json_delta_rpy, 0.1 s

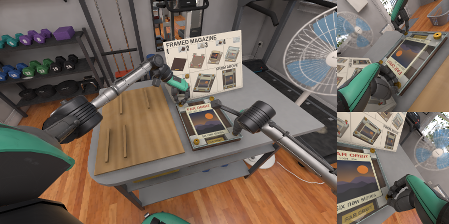R 512 -51 854, 2 1 -100, 98 -18 2, 5, tips 15 36 125, 23 55 125, 6 57 125, -10 40 66, -21 39 60. L 590 214 853, 2 -1 -100, -35 94 -1, 5, tips 14 -36 125, 24 -58 126, 6 -55 125, -10 -40 66, -22 -39 60. Base. Head 25 40. Camera 122 36 1302, 61 32 -72, 42 -90 -5

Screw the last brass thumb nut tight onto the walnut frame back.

{"right": {"position": {"x": 0.3, "y": 0.4, "z": -0.1}, "rotation": {"roll": 0.1, "pitch": 0.0, "yaw": -6.5}, "grip": 0.16}, "left": {"position": {"x": 0.7, "y": -0.3, "z": -0.1}, "rotation": {"roll": -0.1, "pitch": -0.4, "yaw": -6.7}, "grip": 0.08}}
